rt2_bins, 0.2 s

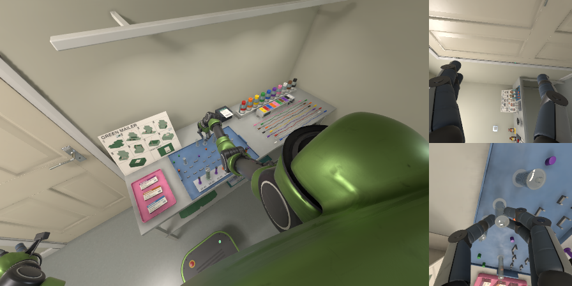R 717 -359 83, 0 0 -100, -90 -43 0, 12, tips 0 -15 144, 12 14 146, -12 14 146. L 467 482 388, 83 56 0, 0 0 -100, 126, tips 0 75 145, 12 -74 147, -12 -74 147. Base. Head -33 52. Camera 97 -42 899, 52 -34 -79, -55 -84 0

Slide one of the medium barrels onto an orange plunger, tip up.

0 127 128 133 127 129 130 255 128 125 130 128 129 129 128 129 129 128 128 128 128 128 128 0 128 128 128 128 128 128 128 128 128 128 128 128 128 128
